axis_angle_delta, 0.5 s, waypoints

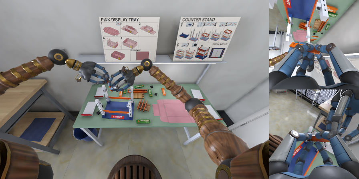R 574 159 321, -31 84 -44, 92 14 -37, 26, tips 0 -24 177, 22 -3 177, -2 22 177, -19 1 176. L 634 211 347, 23 -68 -69, 59 66 -46, 15, tips 0 17 179, 15 1 180, -1 -18 179, -17 0 180. Base. Head 0 46. Camera 118 2 767, 69 0 -72, 0 -100 0

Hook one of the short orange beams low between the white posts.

right position: 0.0 0.0 0.0; gripper: 0.8; thumb: 0.0 0.1 0.0; index: -0.6 0.3 -0.3; middle: 0.2 -0.5 -0.2; ring: 0.3 -0.1 -0.1
left position: 0.0 0.0 0.0; rotation: 0.58 0.81 0.10 0.1; gripper: 0.0; thumb: 0.0 -1.5 -0.7; index: -1.7 -0.2 -1.1; middle: 0.1 2.2 -1.1; ring: 2.1 0.2 -1.1
base: 0.0 0.0 0.0
